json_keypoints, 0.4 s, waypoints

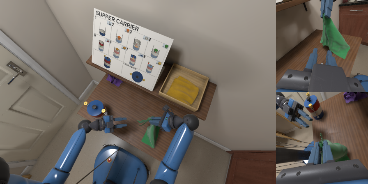R 476 -66 261, -17 68 -71, 97 -1 -24, 12. L 401 84 209, 59 -73 -35, -80 -48 -36, 28. Base. Camera 293 -51 1037, 36 17 -92, 47 -88 2
{"right": {"points": [496.8, -147.8, 346.5, 460.8, -65.8, 265.1, 491.4, -66.0, 257.4]}, "left": {"points": [330.5, 171.8, 250.5, 382.0, 72.7, 200.5, 420.7, 95.9, 217.6]}, "base": [0.0, 0.0, 0.000]}

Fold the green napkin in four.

{"right": {"points": [496.8, -147.6, 346.6, 463.0, -65.7, 264.5, 489.2, -65.9, 258.0]}, "left": {"points": [324.1, 159.5, 226.2, 379.1, 58.5, 184.1, 416.9, 87.8, 191.1]}, "base": [0.1, 0.0, 0.000]}
